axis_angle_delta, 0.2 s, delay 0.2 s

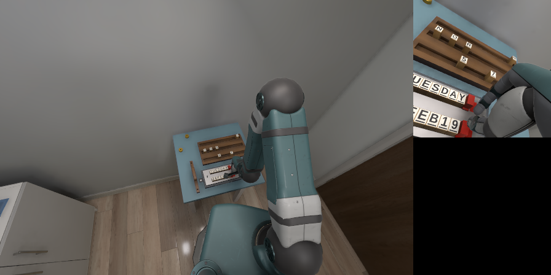R 383 142 64, -8 10 -99, 98 19 -6, 0, tips 16 37 123, 16 57 125, 6 43 72. Base. Head 14 56. Camera 9 191 899, 54 14 -83, 25 -97 0

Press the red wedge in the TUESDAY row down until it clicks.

position: 0.2 0.0 0.3; rotation: 0.49 -0.87 0.07 0.1; gripper: 0.1; thumb: -0.1 -0.2 0.2; index: 0.0 0.3 0.1; middle: 0.0 0.1 0.3
base: 0.0 0.0 0.0
